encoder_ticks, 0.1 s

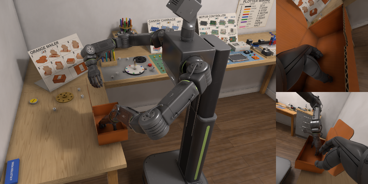R joints 67 48 -68 88 120 -73 -42, 480 -133 1052, -33 20 -92, 18 97 14, 28, tips 13 19 104, 18 59 105, 3 60 105, -11 61 102, -23 62 92. L joints 71 36 -108 104 38 -36 45, 465 42 864, 0 0 -100, -67 74 0, 66, tips 12 1 105, 17 -76 105, 3 -80 104, -10 -82 102, -24 -82 89. Torso joints 802. Base. Camera 522 986 1769, -18 -80 -57, -98 22 1
2813,2589,1272,3054,3415,1213,1576,28,13,19,104,18,59,105,3,60,105,-11,61,102,-23,62,92,2853,2463,822,3231,2482,1640,2566,66,12,1,105,17,-76,105,3,-80,104,-10,-82,102,-24,-82,89,802,0,0,2048

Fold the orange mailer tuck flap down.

2823,2579,1289,2993,3472,1199,1659,28,13,19,104,18,60,105,3,60,105,-11,60,102,-23,62,92,2850,2453,814,3214,2491,1641,2560,69,12,2,105,17,-80,106,3,-80,105,-10,-81,102,-24,-82,89,801,0,0,2048
